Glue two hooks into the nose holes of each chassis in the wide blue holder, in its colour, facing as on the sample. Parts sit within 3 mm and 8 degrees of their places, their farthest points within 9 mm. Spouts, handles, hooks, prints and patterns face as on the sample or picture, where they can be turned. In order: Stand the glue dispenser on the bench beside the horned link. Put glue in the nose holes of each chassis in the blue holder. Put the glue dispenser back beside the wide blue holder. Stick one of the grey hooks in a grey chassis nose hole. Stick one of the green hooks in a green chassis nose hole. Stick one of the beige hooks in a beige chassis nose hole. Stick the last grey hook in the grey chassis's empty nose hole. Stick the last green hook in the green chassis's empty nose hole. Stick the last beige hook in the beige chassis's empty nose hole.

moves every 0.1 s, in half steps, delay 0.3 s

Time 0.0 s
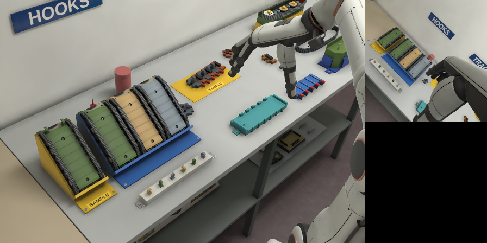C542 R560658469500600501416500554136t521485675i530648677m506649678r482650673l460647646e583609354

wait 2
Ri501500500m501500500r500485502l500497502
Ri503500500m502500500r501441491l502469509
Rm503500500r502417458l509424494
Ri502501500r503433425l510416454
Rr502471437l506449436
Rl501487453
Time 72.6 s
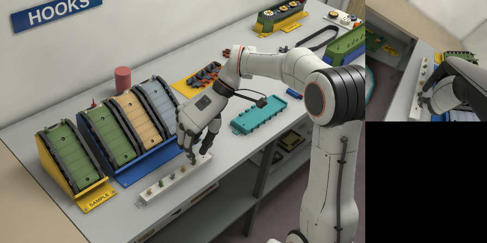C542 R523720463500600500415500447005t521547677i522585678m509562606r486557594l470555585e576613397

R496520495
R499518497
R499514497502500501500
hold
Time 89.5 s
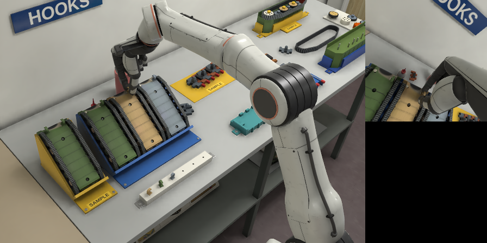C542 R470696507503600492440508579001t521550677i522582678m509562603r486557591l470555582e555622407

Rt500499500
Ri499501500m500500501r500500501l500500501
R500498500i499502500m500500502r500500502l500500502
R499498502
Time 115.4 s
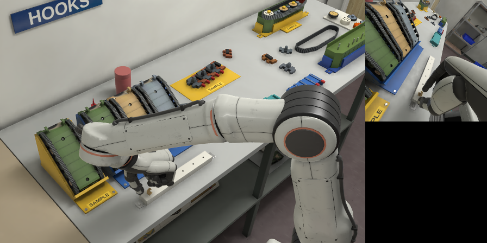C542 R488720431498600501574501567005t521547677i522585678m509562606r486557594l470555584e557613377

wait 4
R502498501
hold
hold
R507506504
R511514509
R511518509
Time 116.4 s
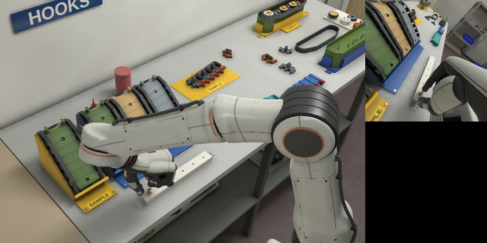C542 R488720431498600501574501567005t521547677i522586679m509562606r486557594l470555584e557613377

R507520504500498500500
R504518500
R503512499
R502504501
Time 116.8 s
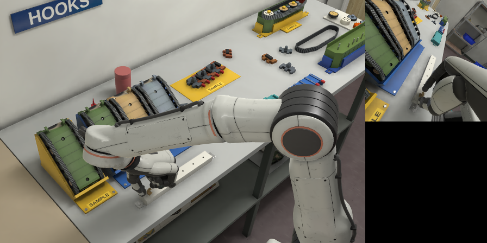C542 R490723432498600500574501567005t521547677i522586679m509562606r486557594l470555584e557613378

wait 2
Rt500506500i500494500
hold
Rt501506500i501493500
Rt501502499i501496499
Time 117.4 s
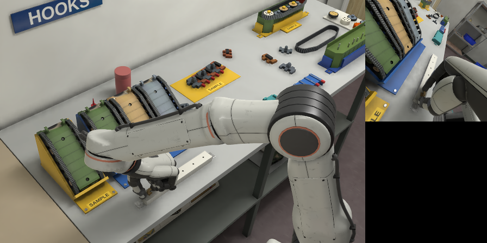C542 R490726432499600501574501568005t521547677i522586679m509562606r486557594l470555584e556613378

Rm500500498r500500499l500500499
Rr500500498
Rm500500498
hold
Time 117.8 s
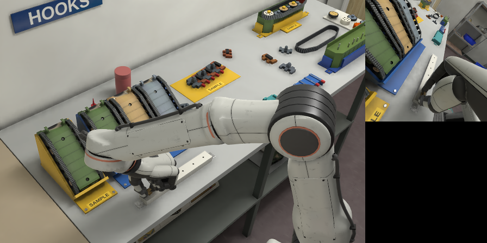C542 R490726432499600501574500568000t521551677i523582679m509562606r486557594l470555584e556613378

hold
R502492501
R502482501
R500464504500498500500
R496450514500492500500
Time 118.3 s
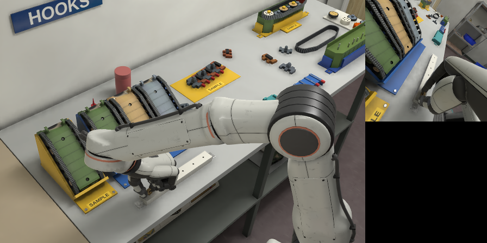C542 R490726432499600501574501568000t521550677i523581679m509562603r486557592l470555583e556613378

R489442540497474501500
R480442566496456502500
R474444583496444502500
R475452586496438502500
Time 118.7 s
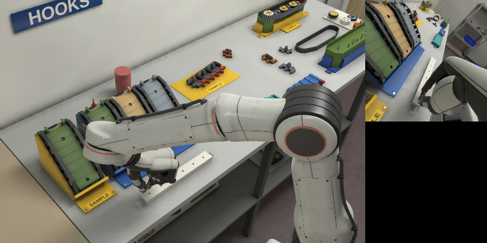C542 R489719434499600501572501570000t521550677i523581679m509562603r486557592l470555583e559612378

R474454587496434502500
R473456589495434504500
R471456588497434505500
R471456588498436503500
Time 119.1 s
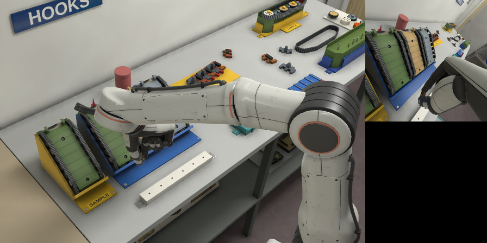C542 R483706452499600495534505594000t521550677i523581679m509562603r486557592l470555583e566610379

R473456585498440503500
R476462577498444503500
R473466577498444503500
R468472577498446503500
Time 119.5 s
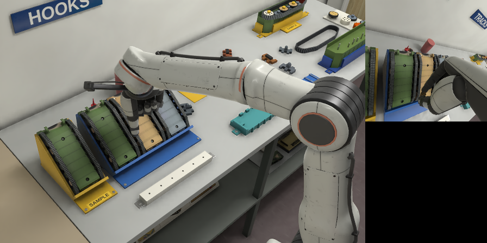C542 R478698468502600492491509599000t521550677i523581679m509562603r486557592l470555583e566611382

R464484577498452503500
R459504569498466503500
R459518554501482503500
R467520538501492503500
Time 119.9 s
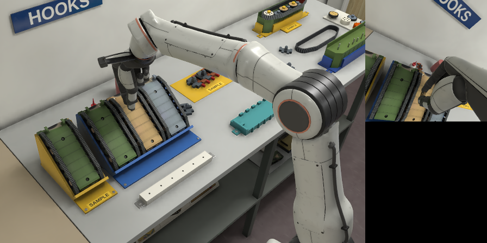C542 R471690487507599490447512584000t521550677i523581679m509562603r486557592l470555583e558616397

R480512521
R493506507
R498502499
hold
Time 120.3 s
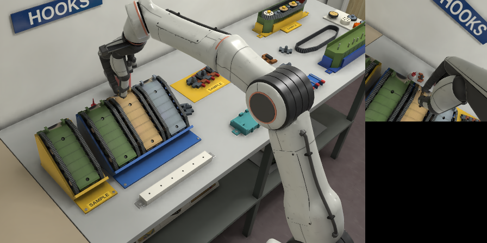C542 R464692497509599491436513576000t521550677i523581679m509562603r486557592l470555583e552622405

hold
hold
hold
R501498498
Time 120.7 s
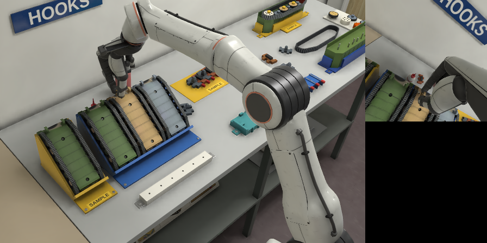C542 R463694499507599491437512576000t521550677i523581679m509562603r486557592l470555583e551623406

hold
hold
R501498498
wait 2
R499502497505502503500
R496504495506506506500
R497506493506506506500
R498510496506504506500
R499510497
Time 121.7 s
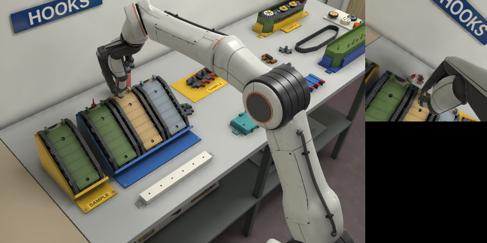C542 R462694499507599492437510577000t521550677i523581679m509562603r486557592l470555583e552622405

R501504498
hold
R501500498
hold
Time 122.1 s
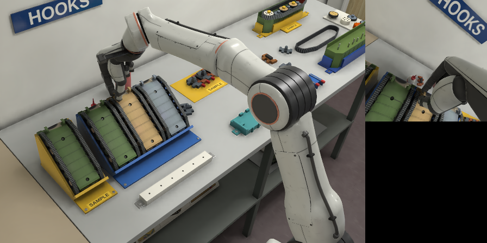C542 R461696498502600495439505579000t521550677i523581679m509562603r486557592l470555583e553621403

hold
Rt500502500i500499500l500500499
Rt500501500
Rt500499500i500501500l500500501
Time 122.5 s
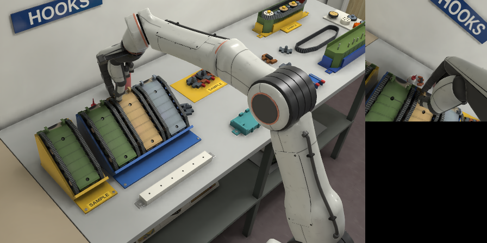C542 R461696498502600495439505579000t521550677i523581679m509562603r486557592l470555583e553621403

Rt500498500l500500501
Rt500498500i500502500
Rt500497500i499503500
Rt500496500i499504500
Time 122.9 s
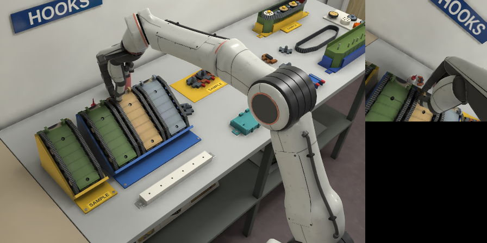C542 R461696498503600495439505579001t521549677i523582679m509562603r486557592l469555583e553621403

Ri499505500
Ri500505500
Rt501501500i500505500
Rt500502500m500500501r500500501l501500500
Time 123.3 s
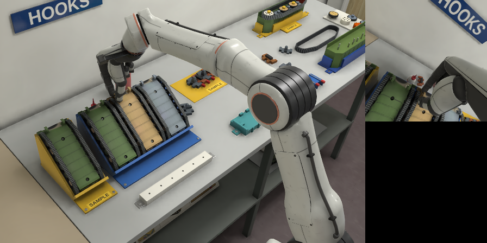C542 R461696498503600495439505579005t521546677i522583678m509562603r486557592l469555584e553621403

R502498501i499500500
R499498502
R499498502
R500496500
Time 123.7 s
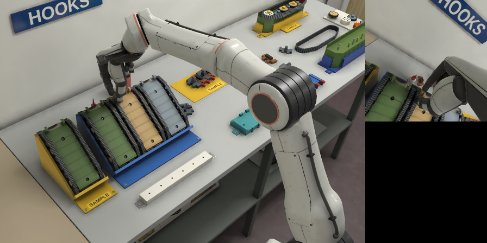C542 R461696498503600495439505579008t521546677i523588678m509562604r486557592l469555584e553621403

hold
R503496499
R504496498i500499500m500500501r500500501l500500501
hold
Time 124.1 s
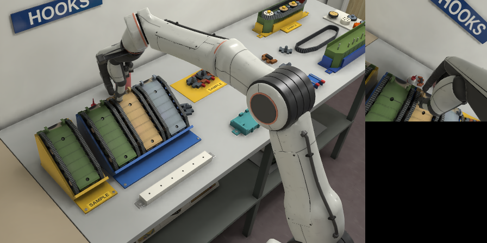C542 R461696498503600495439505579007t521546677i522587678m509562604r486557593l470555584e553621403

hold
hold
R501484498l501500500
R500464500
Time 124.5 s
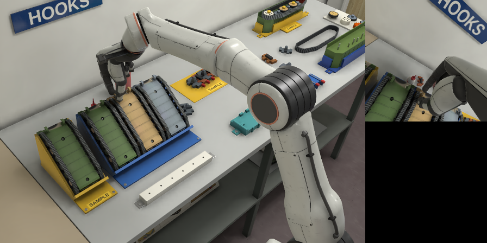C542 R461696498502600495439505579006t521547677i522586678m509562605r486557593l469555585e553621403

R499438502
R498422503
R495406504
R493404507
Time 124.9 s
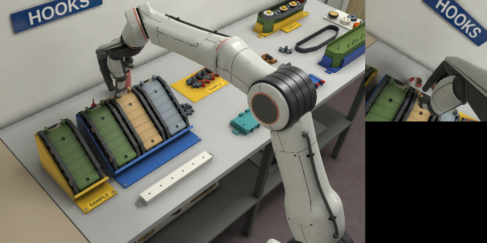C542 R461689499502600495439505579006t521547677i522586678m509562605r486557593l470555585e553621403

R493416507
R494438506
R499468502
R501490498
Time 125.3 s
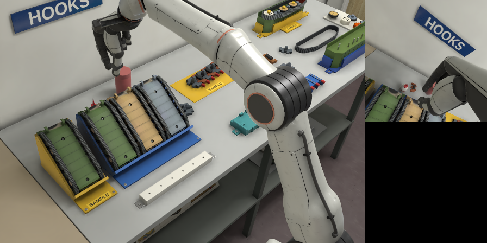C542 R459669500502600495439505579006t521547677i522586678m509562605r486557593l470555585e551623406

R501498498
hold
hold
hold
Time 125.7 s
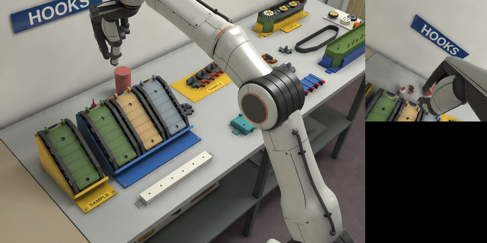C542 R459665500503600495439505579006t521547677i522586678m509562605r486557593l470555585e549624407

hold
hold
hold
hold
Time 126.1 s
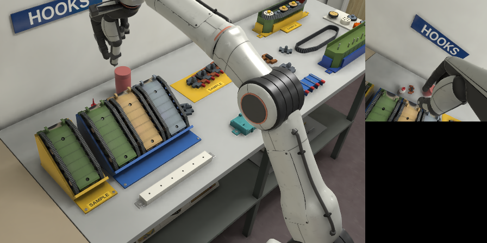C542 R459665500503600495439505579006t521547677i522586678m509562605r486557593l470555585e549624407

hold
hold
hold
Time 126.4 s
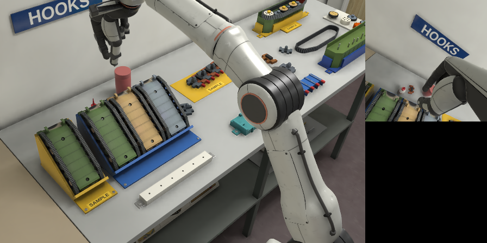C542 R459665500503600495439505579006t521547677i522586678m509562605r486557593l470555585e549624407

hold
hold
hold
hold
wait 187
done
